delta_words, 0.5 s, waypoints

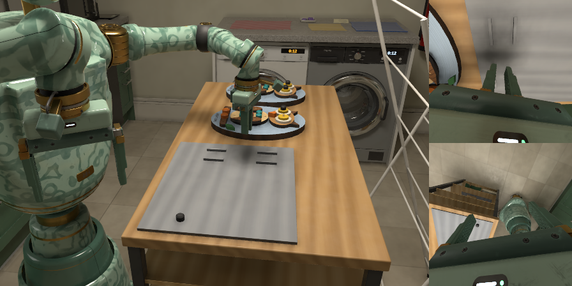R -207 326 513, 0 100 0, -94 0 -35, 110. L 84 492 1060, 0 100 0, -41 0 -91, 18. Base. Camera 594, -1 45 89, 100 2 0

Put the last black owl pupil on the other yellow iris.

R right 0 L left 90 down 3 near 155 tipaway 0 open 9 B500500500
